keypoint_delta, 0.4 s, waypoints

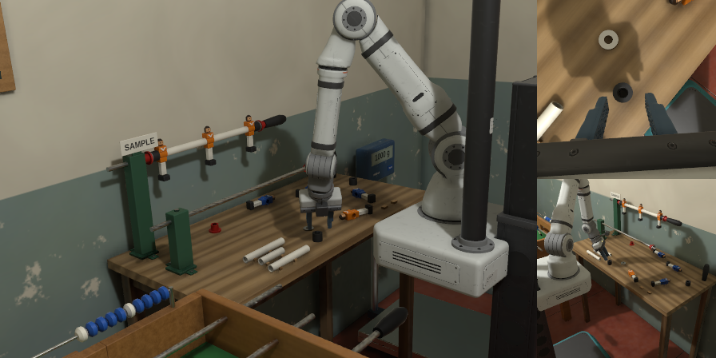R 111 634 1560, -1 90 44, 100 -1 4, 45. Base. Camera 692, -2 30 95, 100 5 0

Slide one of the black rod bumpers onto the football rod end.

R495539518499500500499500500
